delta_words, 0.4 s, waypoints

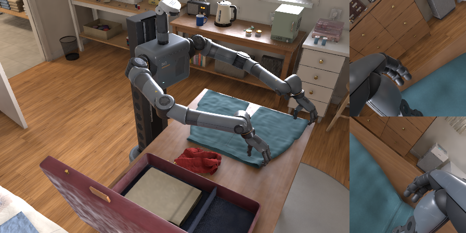R 376 1016 973, -1 100 1, 84 1 -55, 59, tips 17 9 124, 27 85 125, 6 85 125, -16 85 121. L 688 1019 1256, 0 100 0, -84 0 55, 60, tips 17 -9 124, 27 -85 125, 6 -86 125, -16 -85 121. Base. Camera 1054, -1 62 79, 100 2 0

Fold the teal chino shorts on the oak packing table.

R down 10 near 1 tipaway 0 open 1t500499500i500500500m500500500r500500500 L down 9 tipaway 0 open 1t499500500i500500500m500500500r500500500 B500500500
